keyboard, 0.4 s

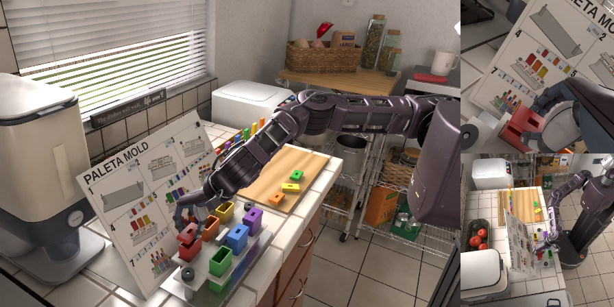R -70 516 587, -7 99 -12, -86 1 51, 24, tips 13 21 104, 19 57 105, 6 57 105, -8 35 48, -18 34 43. Base. Camera 643, 2 48 88, 100 -3 0

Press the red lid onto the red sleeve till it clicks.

> x15
